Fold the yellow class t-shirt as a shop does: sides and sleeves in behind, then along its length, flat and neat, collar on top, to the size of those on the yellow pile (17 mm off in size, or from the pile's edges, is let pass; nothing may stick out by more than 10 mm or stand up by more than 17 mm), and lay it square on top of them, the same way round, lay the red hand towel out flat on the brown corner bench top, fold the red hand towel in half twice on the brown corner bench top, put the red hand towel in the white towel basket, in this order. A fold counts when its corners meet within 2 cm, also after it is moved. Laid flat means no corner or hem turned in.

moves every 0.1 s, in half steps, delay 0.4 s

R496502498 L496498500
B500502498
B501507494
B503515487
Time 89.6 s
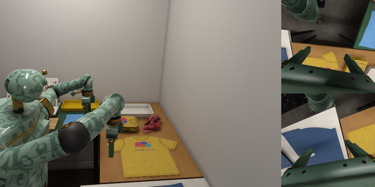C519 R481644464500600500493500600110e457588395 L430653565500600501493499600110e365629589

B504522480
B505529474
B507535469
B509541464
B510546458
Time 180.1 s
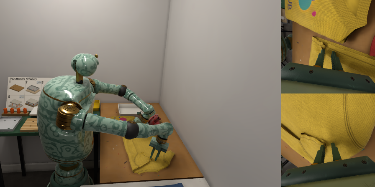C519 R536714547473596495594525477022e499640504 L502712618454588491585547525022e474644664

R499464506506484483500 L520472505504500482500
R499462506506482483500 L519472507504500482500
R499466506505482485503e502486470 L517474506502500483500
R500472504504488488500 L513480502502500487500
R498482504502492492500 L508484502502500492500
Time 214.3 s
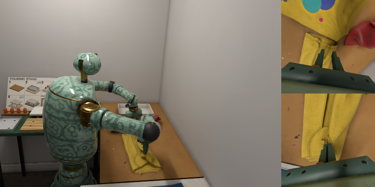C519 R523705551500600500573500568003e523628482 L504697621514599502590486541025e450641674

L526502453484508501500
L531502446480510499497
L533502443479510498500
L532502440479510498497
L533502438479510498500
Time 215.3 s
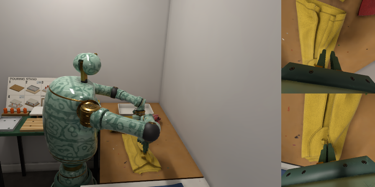C519 R523705551500600500573500568003e523628482 L517699599512596474595497531016e458649663

L520508459484506496500
L519508458484506496500
L518508460486506497500
L517510461486504497500
L515512465486504497500
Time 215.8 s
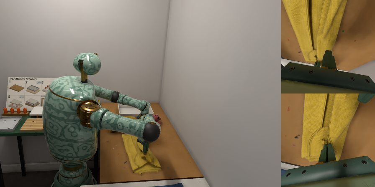C519 R523705551500600500573500568003e523628482 L525701585511590457597500524000e462656653

L512512470490504497500
L510512476492502498500
L507514481
L504516487498500499500
L501518489
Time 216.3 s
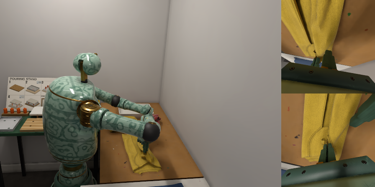C519 R523705551500600500573500568003e523628482 L530704575510583446598500519000e464660645

L499524493
L499526493
L499524493
L500522496
L499518497
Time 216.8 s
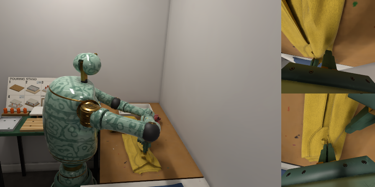C519 R523705551500600500573500568003e523628482 L531709572510582444598500519000e464663640

L500512500
R498498499 L500504500
R497498496500498500500
R494496495500494500500
R492496494500492500500
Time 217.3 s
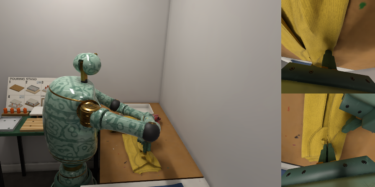C519 R523705551500600500573500568003e523628482 L531714570510582444598500519000e463665638

R491494491500490500500
R489494490500488500500
R489494490500488500500
R489494490500490500500
R489496490498490499500
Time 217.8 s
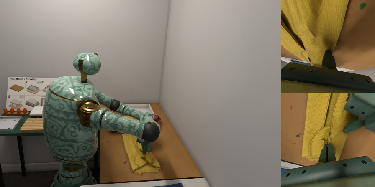C519 R521704550500600500570500572003e523627480 L531715571511582444598500519000e463665638

R491496491497492501500
R495496493499494502500
R496496496500496500500
R497498496
R499498497500498500500
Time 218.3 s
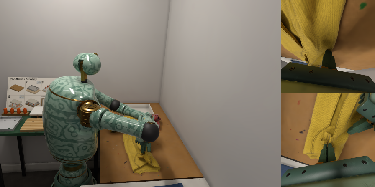C519 R519703548500600500563500578003e522627479 L531715570511582444598500519000e463665638

hold
hold
hold
L500504500
L500506500
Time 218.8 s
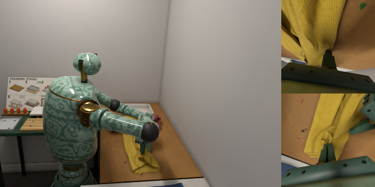C519 R519703547500600500561500579003e522626477 L531715571511582444598500519000e463665638

hold
L498504499500500500500
R498498499
hold
R497496496
R496496494
R496494494
R495494493
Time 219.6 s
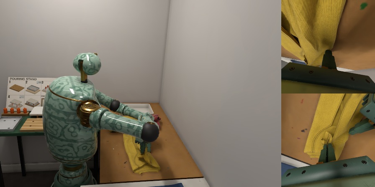C519 R518703547500600500561500579003e522626478 L531715570511582443598500519000e463666638

R495494493
R495494491
R497494492
R496494494
hold
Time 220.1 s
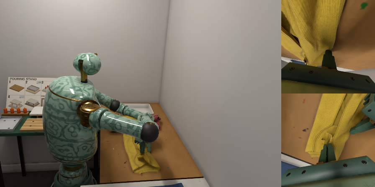C519 R518702545500600500561500580003e521626476 L531715570511582443598500518000e463666638

R497496496
R497498496
hold
hold
hold
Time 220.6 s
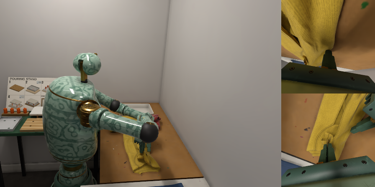C519 R517701544500600500561500580003e521625475 L531715570510582443598500518000e463666638

L501506503
L501508503
hold
R497498496
R497496496
R496494494
R496494494
R496494494
R497494492
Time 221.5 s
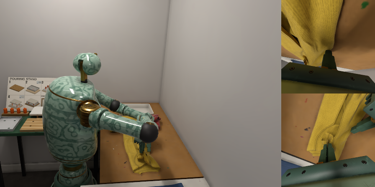C519 R517701544500600501561499580003e520625474 L531715570510581443598500518000e463666637

R495494491
R495494491
R496494494
hold
R497496496
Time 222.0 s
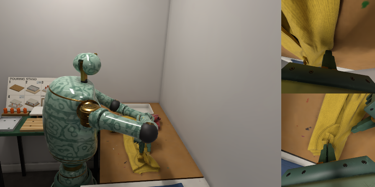C519 R517700543500600501561499580003e520625473 L531715570510581443598501518000e463666637

hold
R497498496
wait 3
R500500500497502501500
R503502504
R505506509497504501500
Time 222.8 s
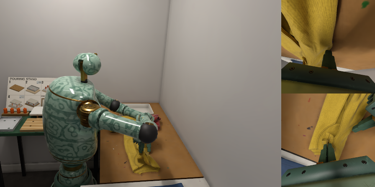C519 R516699542500600501561499580003e519624472 L531715570510581443598500518000e463666637

R507508512500506500500
R511510514500508500500
R513512518500508500500
R513514520500508500500
R513512520500508500500
R512508517500508500500 L498502504
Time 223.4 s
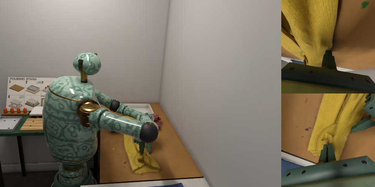C519 R517701544500600500563500578003e520625475 L531715570510581443598500518000e463666637

R511504514501506498500 L497496505
R508502511501506498500 L498486508503500499500
R505498507500506500500 L497476510503500499500
R504498504500506500500 L497470510502500501500
R503498504500506500500 L496468512504500502500
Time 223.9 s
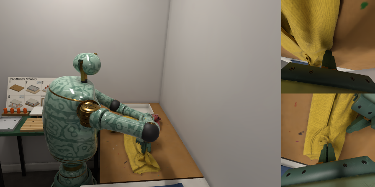C519 R521704549499600500569501572003e523628480 L531715571511582443598500519000e463666638

R503498504500506500500 L497470514
R503498504500506500500 L496474516504500500500
R504498504500506500500 L495480520504500500500
R504498504500506500500 L494482521504502500500
R506496505500508500500 L493484528506500501500
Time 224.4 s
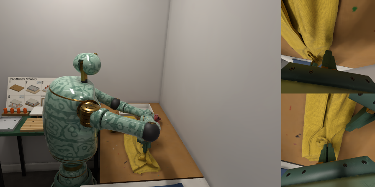C519 R522704551500600500573500568003e523628482 L531708574510583446598500519000e464662642

R508492506501508498500 L491484531507500504500
R512488508501508498500 L489484535509500504500
R513486509500510500500 L489486539510500503500
R516486508500512500500 L488488543510500503500
R518484509500512500500 L486488547511498501515
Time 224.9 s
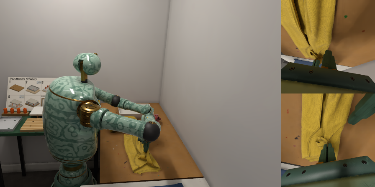C519 R524704552500600500577501564003e523628483 L529704579510585449598500519000e464659646

R518482509500512500500 L485488544513498502500
R518482509500512500500 L486488542512500504515
R520484510500512500500 L488490543512500504500
R522488511500512500500 L489494541512498504500
R521490508501512498500 L488494537512498504500
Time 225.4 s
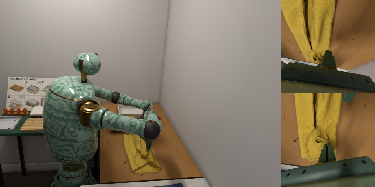C519 R528700554500600500583500556003e524627484 L526700590509590457598500520003e462655654

R521492508501510498500 L488494532512500504504
R521496508500510500500 L489494530512500504500
R522498509500510500500 L489496530512498504500
R524500510500510500500 L488498528513498502500
R526498511501510498500 L488496528513498502500
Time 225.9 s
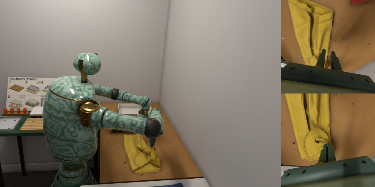C519 R534696557500600500589500546003e525625487 L522697602506595468598501522022e460649661

R527498509501510498500 L488496528512498504500
R527500509500510500500 L488498528512498504503
R527500509500510500500 L492498525513500502500
R525498508500508500500 L491498522513500502500
R521498506501508498500 L492498521510498503500
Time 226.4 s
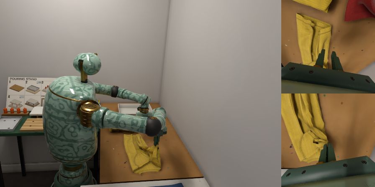C519 R541696560500600500593500538003e525625491 L519696610504598479597501524022e459645664

R517500506501506498500 L494498517508498502500
R513500506500504500500 L495498511506500501500
R507498504 L495498506504500500500
R502498501500502500500
R500498500
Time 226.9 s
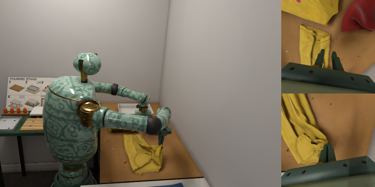C519 R548696562500600500595500530003e526626495 L517696617502599489597501525025e459642666

hold
hold
hold
L496502498502500501500
L496504496
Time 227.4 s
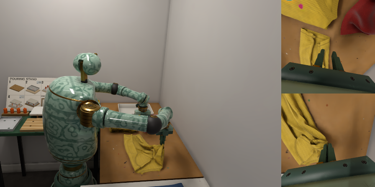C519 R549696563500600500596500528003e526626496 L516696618502600491597500525025e459642666

L493506492502498501500
L487510489502496501497
L485514486504496502500
L483516485504498500500
L482516482504498500500
L480516481505496503500
